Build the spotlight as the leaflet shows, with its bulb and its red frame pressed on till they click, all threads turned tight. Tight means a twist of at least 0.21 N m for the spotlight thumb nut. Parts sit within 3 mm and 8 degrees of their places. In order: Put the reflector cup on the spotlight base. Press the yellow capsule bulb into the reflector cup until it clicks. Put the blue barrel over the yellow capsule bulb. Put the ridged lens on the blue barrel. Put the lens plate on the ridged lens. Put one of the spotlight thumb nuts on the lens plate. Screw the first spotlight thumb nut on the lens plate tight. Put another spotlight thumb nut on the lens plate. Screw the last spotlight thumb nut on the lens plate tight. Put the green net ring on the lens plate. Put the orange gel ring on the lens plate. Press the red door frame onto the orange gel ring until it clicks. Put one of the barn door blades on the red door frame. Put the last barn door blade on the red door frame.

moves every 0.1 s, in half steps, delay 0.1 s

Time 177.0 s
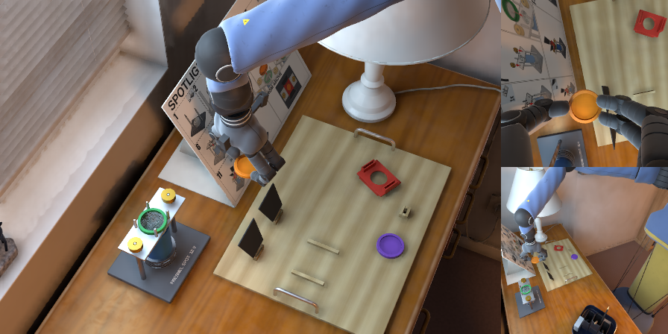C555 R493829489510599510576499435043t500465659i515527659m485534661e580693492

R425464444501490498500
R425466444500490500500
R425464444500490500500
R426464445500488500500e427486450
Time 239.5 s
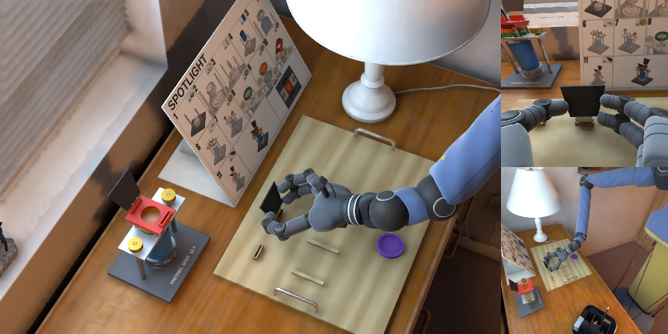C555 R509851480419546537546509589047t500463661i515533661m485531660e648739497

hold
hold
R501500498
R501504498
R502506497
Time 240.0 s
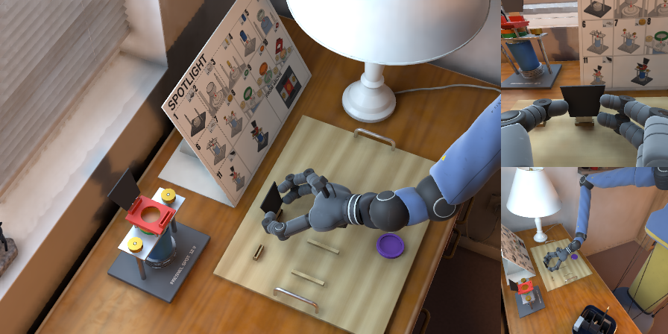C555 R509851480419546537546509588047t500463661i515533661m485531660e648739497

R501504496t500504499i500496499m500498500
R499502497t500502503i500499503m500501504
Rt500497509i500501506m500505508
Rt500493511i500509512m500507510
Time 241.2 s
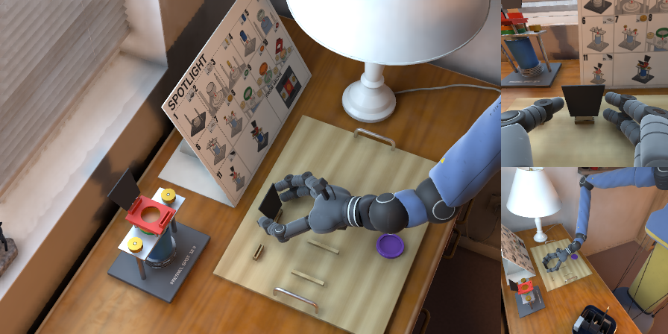C555 R509853480419546537546509588067t500454672i515544674m485544673e647740497

hold
R506494494
R509492494
R514490493
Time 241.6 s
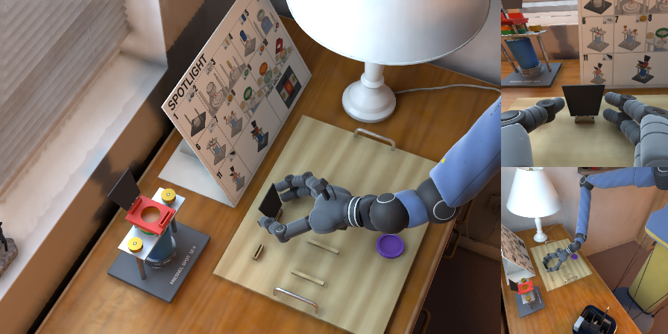C555 R509853479419546537546509588066t500455672i515543674m485544673e647740497

R517488492
R525484488
R529480485e516484505
R520486487
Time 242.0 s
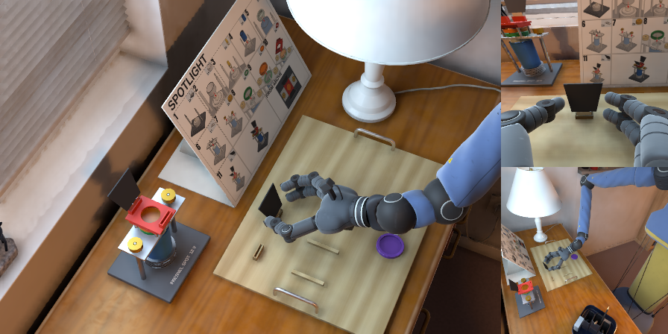C555 R513851478419546537546509588066t500455672i515543674m485544673e650739497

hold
hold
hold
R501496498
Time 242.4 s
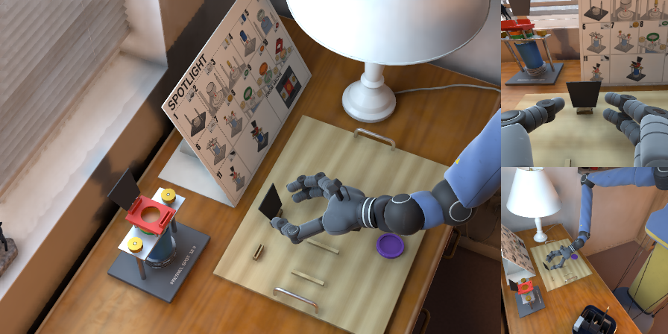C555 R515850476419546537546509588066t500455672i515543674m485544673e651737497

Rt500493503i500507502m500507503
Rt500478507i500520506m500519506
Rt500466507i500534506m500531506
Rt500465502i500534503m500539502
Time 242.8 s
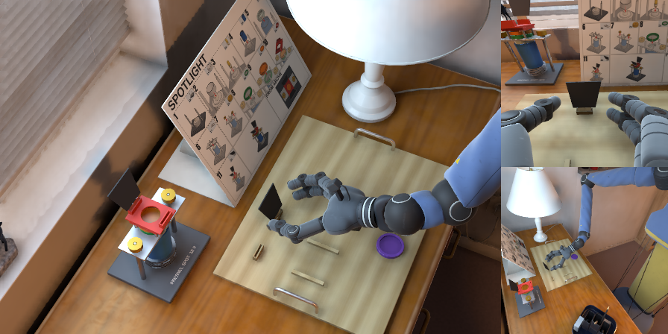C555 R515849477419546537546509588080t500447675i515550676m485550676e651737497

Rt500476499i500529498m500528499
Rm500517498
Rt500491498
hold
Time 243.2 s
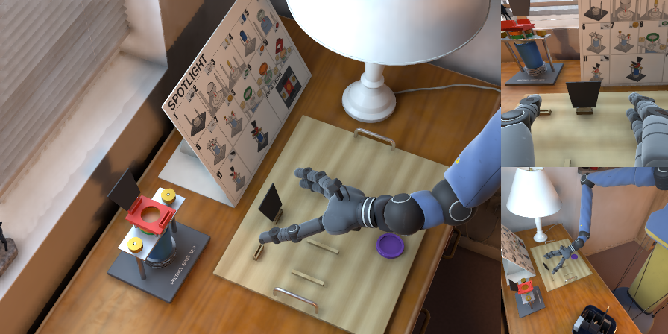C555 R515849477419546537546509588152t500411678i515589678m485589678e651737497

Rt500498499i500501500
R501494498
R501484498501500498500t500501500
R498470499504496493500
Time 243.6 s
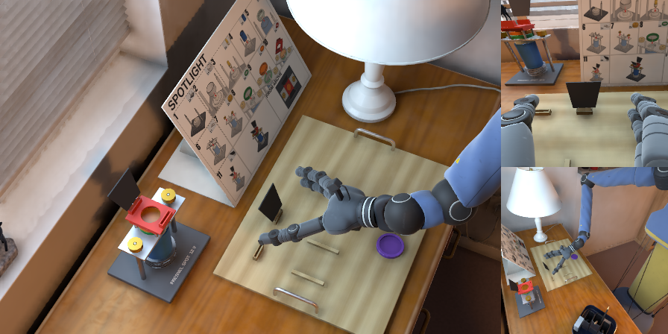C555 R515849477419546537546509588152t500408677i515591678m485591678e651737497

R493456500511488479500
R487446501519480464500
R483454503521474457500
R485468505520470455500
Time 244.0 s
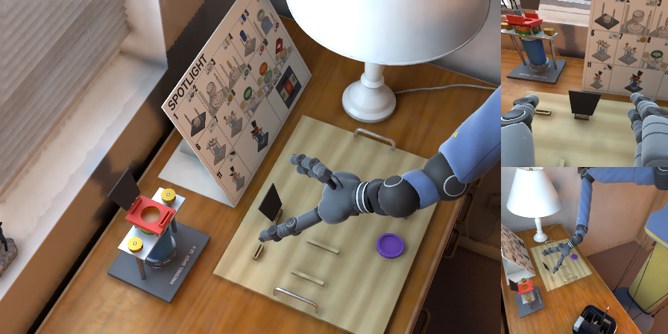C555 R513841477424556535537493593152t500408676i515591678m485591678e654729500

R487478506518470454500
R484480506516468453500t500509500i500491500m500491500e468456513
R482484505516462450500t500512500i500487500m500488500e447462511
R481488507516458450500t500512500i500488500
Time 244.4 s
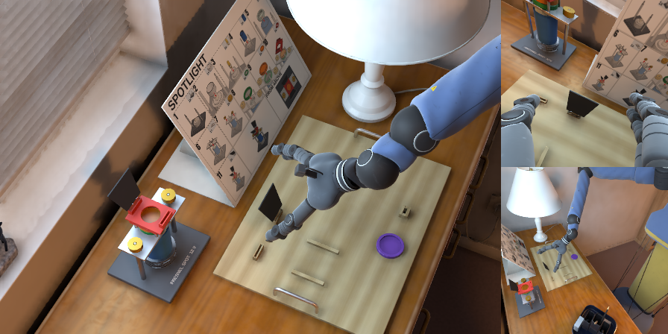C555 R510838478437573528510472595150t500413677i515586678m485586679e652719503

R480492509513452447500t500509499i500489499m500490499
R477492509513442439500t500507500i500489500m500490500
R472492510509432434500t500506500i500488500m500489500e365476498
R469494511504426436500t500506500i500488500m500489500e349476490
